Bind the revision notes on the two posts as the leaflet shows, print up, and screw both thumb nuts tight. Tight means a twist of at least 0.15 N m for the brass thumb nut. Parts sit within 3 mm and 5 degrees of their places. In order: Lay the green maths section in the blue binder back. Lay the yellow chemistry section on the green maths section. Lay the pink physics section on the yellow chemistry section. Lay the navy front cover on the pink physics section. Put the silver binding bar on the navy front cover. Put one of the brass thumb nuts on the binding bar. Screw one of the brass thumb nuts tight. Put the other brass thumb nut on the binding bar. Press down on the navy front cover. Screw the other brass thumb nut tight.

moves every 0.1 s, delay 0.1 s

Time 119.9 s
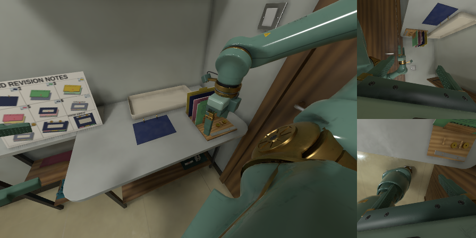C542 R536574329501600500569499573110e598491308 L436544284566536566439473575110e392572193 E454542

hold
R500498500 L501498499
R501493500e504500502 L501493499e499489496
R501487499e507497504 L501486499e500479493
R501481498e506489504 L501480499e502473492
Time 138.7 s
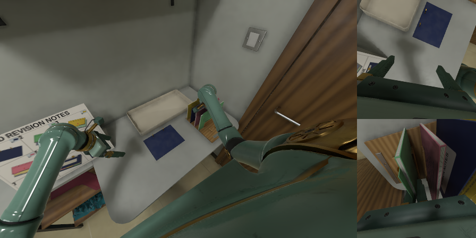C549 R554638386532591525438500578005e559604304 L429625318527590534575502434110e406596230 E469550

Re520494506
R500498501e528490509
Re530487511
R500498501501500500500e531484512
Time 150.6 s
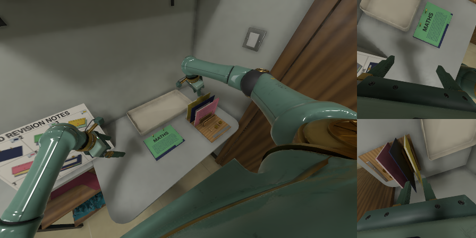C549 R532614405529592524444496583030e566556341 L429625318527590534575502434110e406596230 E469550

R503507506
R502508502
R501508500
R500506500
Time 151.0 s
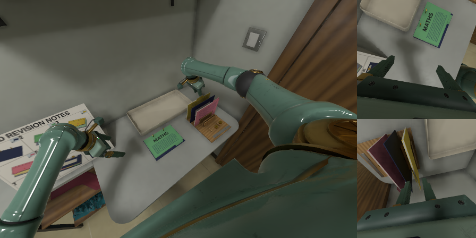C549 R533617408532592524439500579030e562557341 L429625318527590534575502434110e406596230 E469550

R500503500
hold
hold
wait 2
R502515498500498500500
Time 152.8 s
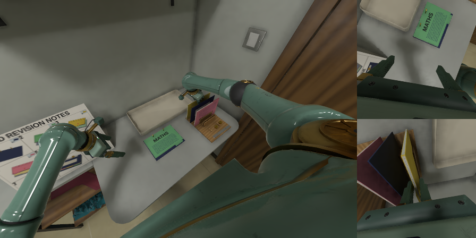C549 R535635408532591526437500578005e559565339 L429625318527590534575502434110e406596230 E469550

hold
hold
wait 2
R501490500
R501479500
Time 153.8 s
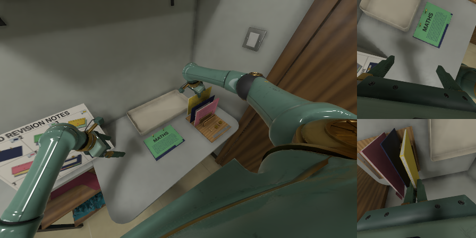C549 R535620408532591526437500578005e563559340 L429625318527590534575502434110e406596230 E469550

R495462497
R493465494500501500500
R491468492501503501500
R489470491502504502500
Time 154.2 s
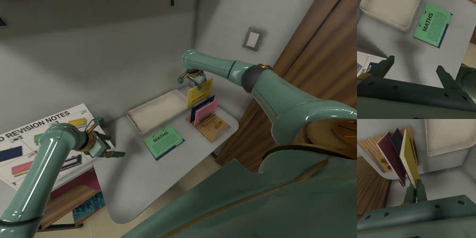C549 R533605406532591526438500578005e566552341 L429625318527590534575502434110e406596230 E469550

R486474490504507504500
R485477489505511507500
R483480488507515511500
R482482488509518515500
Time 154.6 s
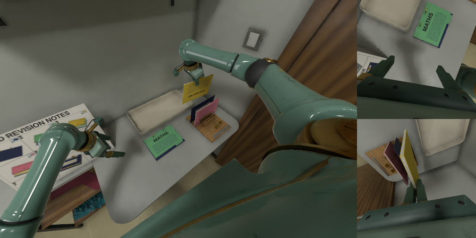C549 R527595402528592528449490585005e568548342 L429625318527590534575502434110e406596230 E469550

R481486486510521519500
R481488486510524522500
R480490485509526525500
R479493483508526528500
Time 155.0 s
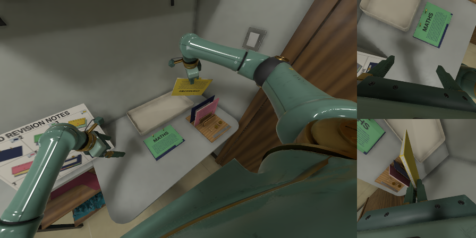C549 R519589396511593535485466593005e573546341 L429625318527590534575502434110e406596230 E469550

R480496482507526530500
R481498481505526531500
R482501479502525532500e524504489
R483504477500525533500
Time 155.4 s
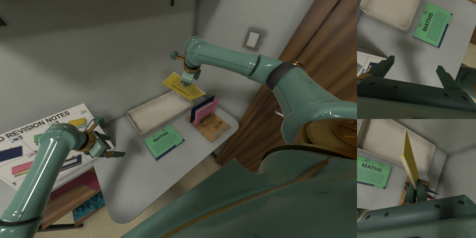C549 R510588388486588544537463585005e583548337 L429625318527590534575502434110e406596230 E469550

R484508475497524534500
R485511474495522534500
R486515473493521534500
R488519471491520534500
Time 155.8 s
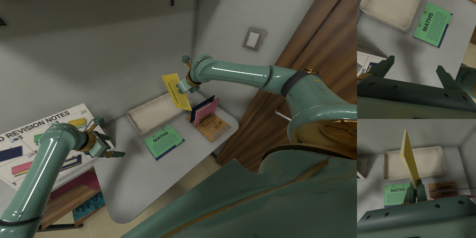C549 R504592378461577550575496566005e593551332 L429625318527590534575502434110e406596230 E469550

R489523470489519535500
R490527469488517535500
R491532468486515535500
R492536468484514535500
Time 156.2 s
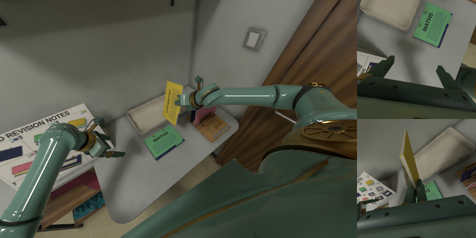C549 R499602365439560552579546541005e601558324 L429625318527590534575502434110e406596230 E469550

R492540468482512535500e508539470
R493544469481509534500e504551458
R494547469481506531500e499566437
R498550472482505527500e489571420
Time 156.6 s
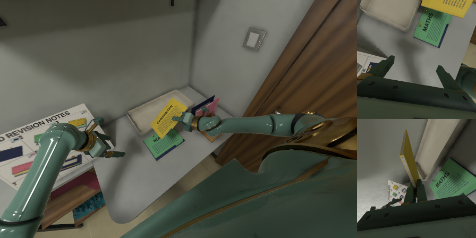C549 R494619352421538549549586512005e604575311 L429625318527590534575502434110e406596230 E469550

R500550476485505522500
R500548478487504518500
R498543480490502514500
R497536484493501510500
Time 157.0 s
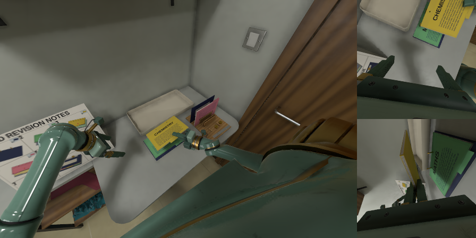C549 R493639343414522546519598490005e597600280 L429625318527590534575502434110e406596230 E469550

R497525489495500505500
R498515494498500502500
R500506498
R500501499
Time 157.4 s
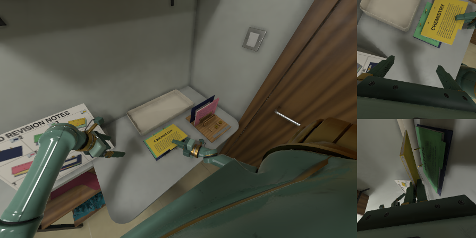C549 R493649339413518545513598485005e589606271 L429625318527590534575502434110e406596230 E469550

hold
hold
R500499500500500501500
hold
hold
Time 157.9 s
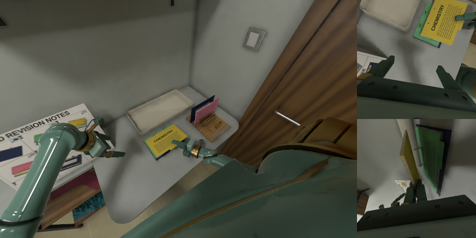C549 R493649339413518545512598485005e588606271 L429625318527590534575502434110e406596230 E469550

hold
hold
R495498506
R489498513
R487500514500499500500
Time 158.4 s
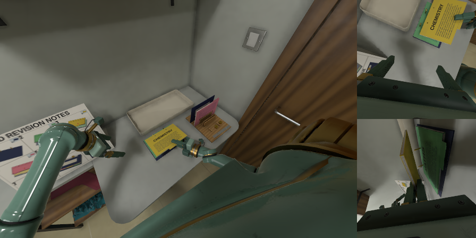C549 R491649341413518546512598485005e588606272 L429625318527590534575502434110e406596230 E469550

R489502511
R494503507
R496504503
R498505501
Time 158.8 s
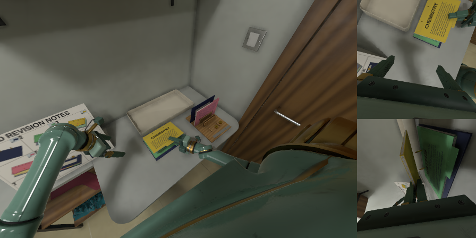C549 R487650345412518545512598484005e584607277 L429625318527590534575502434110e406596230 E469550

R499505501
R500506500
R500506500
R500507500
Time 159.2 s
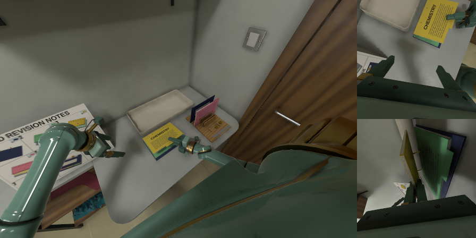C549 R487652346412517545512598485005e582608277 L429625318527590534575502434110e406596230 E469550

R500506499
hold
hold
hold
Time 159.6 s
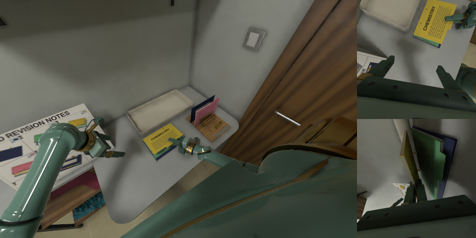C549 R487655346413518545512598485005e580609277 L429625318527590534575502434110e406596230 E469550

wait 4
R500499499500500500517
hold
hold
hold
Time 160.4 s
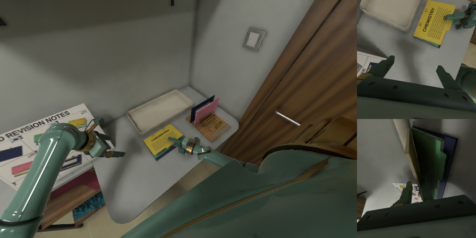C549 R487655346413518545512598485022e580609277 L429625318527590534575502434110e406596230 E469550

R500500500497500498511
R500502501491499493500
R500502500486499489508
R502501498482500487500
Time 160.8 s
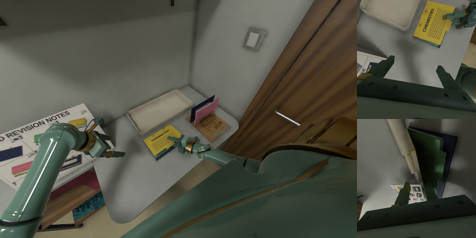C549 R486655346414528542519595476042e583607281 L429625318527590534575502434110e406596230 E469550

R505502494480500485500
R508503490480499484500e512459561
R511504488481499484500e505463548
R512504485483499486500e501470536
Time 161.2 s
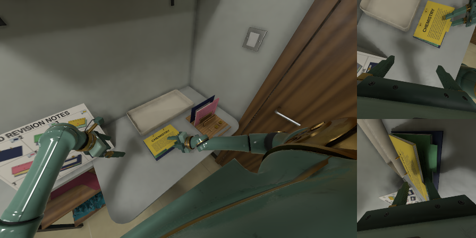C549 R489657342423556531538578451042e591593304 L429625318527590534575502434110e406596230 E469550

R511498488487499490488e502477524
R507489493
R505483498
R506482502e510489501
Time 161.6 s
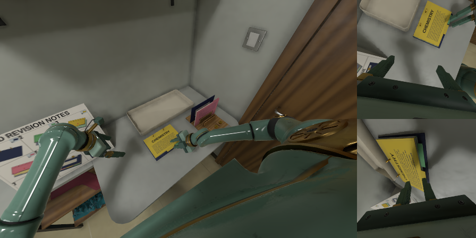C549 R493655339431569521547565440030e593583314 L429625318527590534575502434110e406596230 E469550

R509481506501499499500
R510481508502497498500
R512481511505495496500
R513480514508492493500
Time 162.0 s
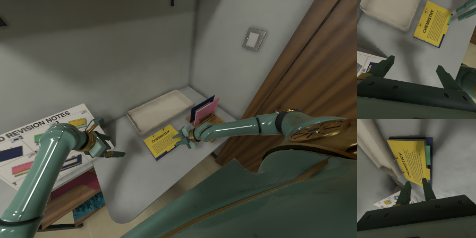C549 R497647341432570521550565443030e597577316 L429625318527590534575502434110e406596230 E469550

R514480515511489490500
R516479516514485488500
R517479517516481485500
R517479519518478482500
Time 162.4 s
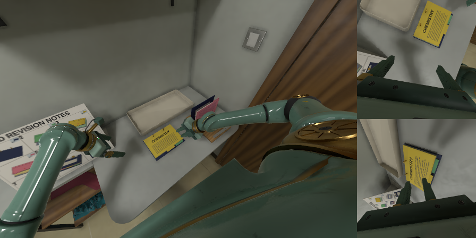C549 R504639348439576523568565466030e600567321 L429625318527590534575502434110e406596230 E469550

R518480520519475480500
R519480520518473478500
R520481520517471477500
R519482520516470477500
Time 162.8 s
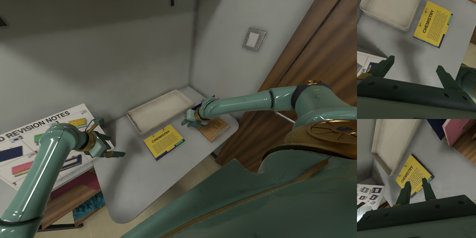C549 R512630356455586525589544511030e601557325 L429625318527590534575502434110e406596230 E469550

R519482521514470478500
R520484522512469477500
R520485522510469477500
R520487521509469477500
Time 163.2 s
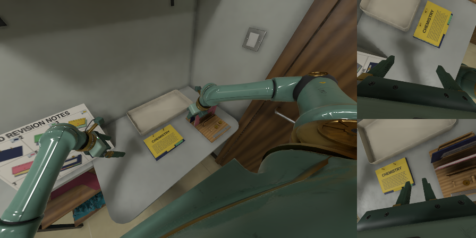C549 R520623365473593526582508557030e600551327 L429625318527590534575502434110e406596230 E469550

R520488521507468477500
R520490521505467477500
R519491521503467477500
R519492520502468477500
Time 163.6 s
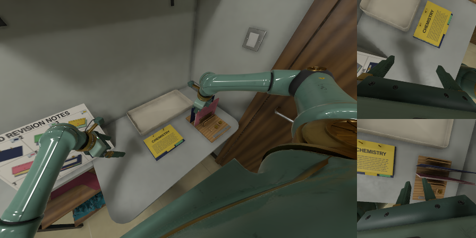C549 R529618374492596526544480588030e597549330 L429625318527590534575502434110e406596230 E469550

R519493520500468477500
R519495519498467477500
R517496518496468477500
R516497516495470479500
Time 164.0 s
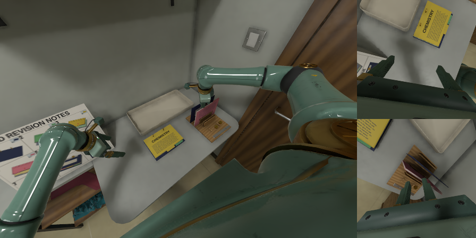C549 R537616382511596526490475596030e592548333 L429625318527590534575502434110e406596230 E469550

R515497515494473481500
R514498514494477484500
R512500512495482487500
R510502509496486490500
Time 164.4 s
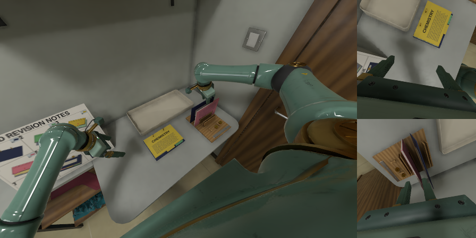C549 R543615389527593524450492586030e587548336 L429625318527590534575502434110e406596230 E469550

R507503506497491493500
R504505504498495496500
R502507502500497498500
R501509500
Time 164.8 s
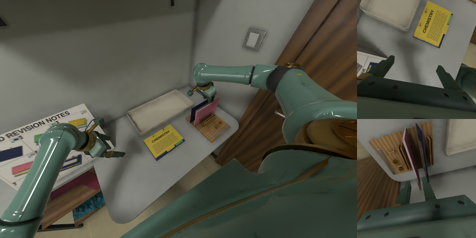C549 R546617391532592524440500580030e584550337 L429625318527590534575502434110e406596230 E469550

R500507499500500500500
hold
R500500500
hold
hold
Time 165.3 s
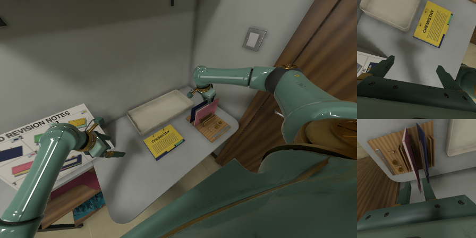C549 R546619391532591524439500579030e584551337 L429625318527590534575502434110e406596230 E469550

R502514499501499500500
R503529498
R504534499e495510500
R503530501
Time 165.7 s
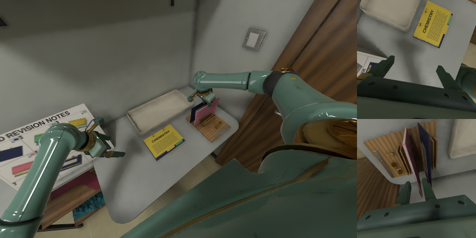C549 R547627391532591525439500579030e583553336 L429625318527590534575502434110e406596230 E469550

R501520501
R500511500
R500504499
hold
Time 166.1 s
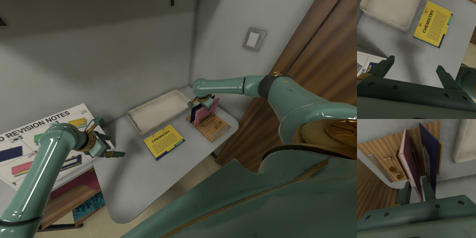C549 R547635392532591525439500579030e581556336 L429625318527590534575502434110e406596230 E469550

hold
R500499500500500500470
hold
hold
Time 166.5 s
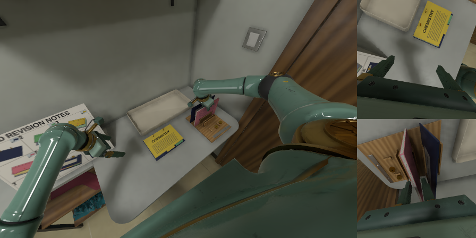C549 R547635392532591525439500579010e581556336 L429625318527590534575502434110e406596230 E469550

hold
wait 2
R500490500
R500479500
R500466500
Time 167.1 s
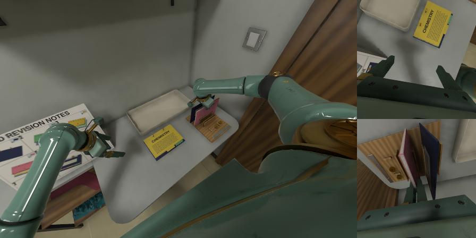C550 R547634392532591525438500579005e581556336 L429625318527590534575502434110e406596230 E469550

R500459499
R500458499
R499462497
R496469493
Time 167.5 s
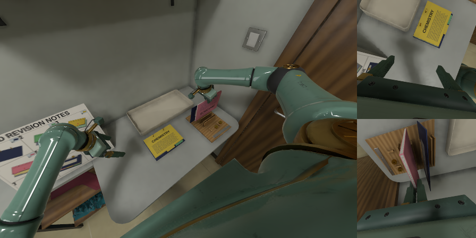C549 R547618391532591525438499579005e585550336 L429625318527590534575502434110e406596230 E469550

R494476489
R492483485501501501500
R490488482502502503500
R488493479504505506500
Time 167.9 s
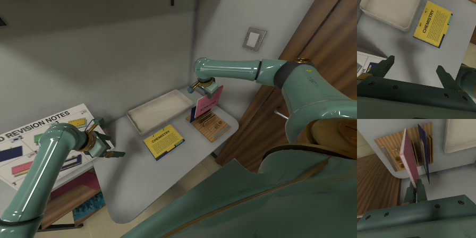C549 R545608387531591526439498579005e588545336 L429625318527590534575502434110e406596230 E469550

R487495478505508509500
R486498477507511513500
R485500477508514517500
R484501476509518521500
